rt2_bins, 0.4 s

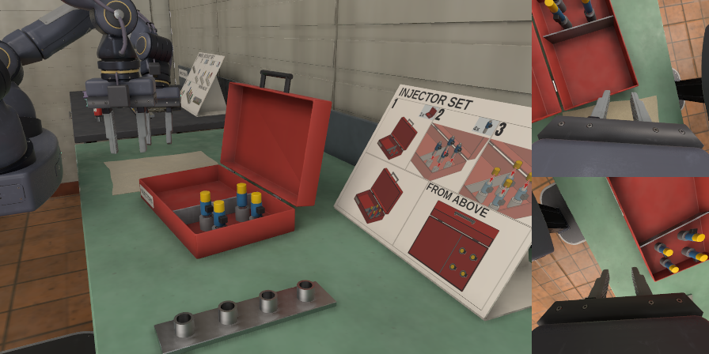R 310 -310 182, -1 -1 -100, 96 -27 0, 40. L 401 -89 134, -11 -40 -91, -96 27 0, 36. Base. Camera 234 -1109 382, 38 87 -33, 91 -40 -1

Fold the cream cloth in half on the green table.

0 127 185 115 128 128 80 150 153 153 121 144 136 195 150 128 128 128
